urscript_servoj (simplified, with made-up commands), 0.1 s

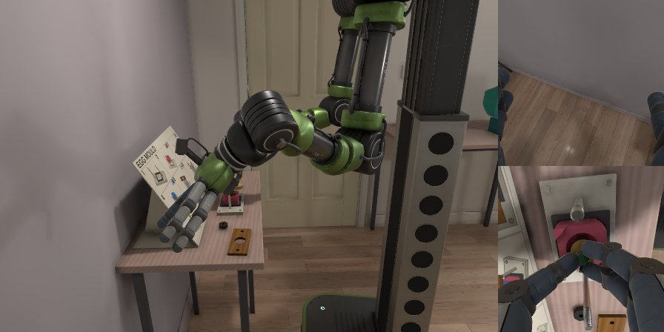R joints -27 3 93 -14 -58 -158, 506 -25 884, 0 0 -100, -99 -15 0, 2, tips 0 -10 145, 12 9 146, -12 8 146. L joints 56 5 114 42 -92 50, 456 611 1085, 56 56 -61, 48 -82 -30, 126, tips 0 75 145, 12 -74 147, -12 -74 147. Torso joints 743. Camera 243 1057 1362, 16 -92 -35, -99 -16 -4
right: servoj([-0.4787, 0.0449, 1.6235, -0.2445, -1.0094, -2.7529])
right: rq_move(252)
right: set_thumb([0.000, -0.010, 0.145])
right: set_index([0.012, 0.009, 0.146])
right: set_middle([-0.012, 0.008, 0.146])
left: servoj([0.9827, 0.0818, 1.9860, 0.7370, -1.6001, 0.8747])
left: rq_move(0)
left: set_thumb([0.000, 0.075, 0.145])
left: set_index([0.012, -0.074, 0.147])
left: set_middle([-0.012, -0.074, 0.147])
set_torso([0.743])

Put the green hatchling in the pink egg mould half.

right: servoj([-0.4798, 0.0481, 1.5860, -0.2547, -0.9801, -2.7341])
right: rq_move(255)
right: set_thumb([0.000, -0.002, 0.142])
right: set_index([0.012, 0.001, 0.143])
right: set_middle([-0.012, 0.004, 0.144])
